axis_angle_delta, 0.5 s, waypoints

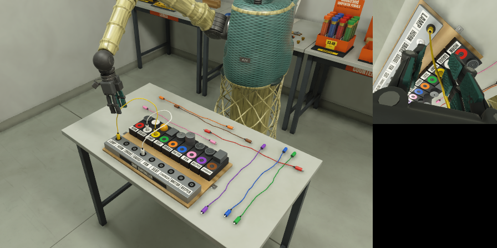R 825 -417 224, -2 15 -99, -99 -11 0, 42. Base. Camera 1792 374 1034, -72 -34 -60, -41 91 -1

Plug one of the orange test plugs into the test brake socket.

position: -7.3 7.8 4.8; rotation: -0.39 0.06 -0.92 31.8; gripper: 4.2
base: 0.0 0.0 0.0
